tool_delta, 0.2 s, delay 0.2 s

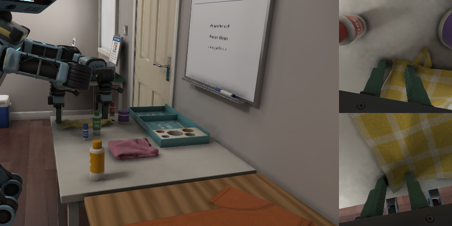R -491 455 1406, 0 100 -2, 37 -2 -93, 32. L -294 455 1501, 2 100 -3, 37 -4 -93, 31. Base. Camera 1248, 2 26 96, 100 -7 0

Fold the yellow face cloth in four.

R500500500500500500499 L500500504500500500501 B500500500
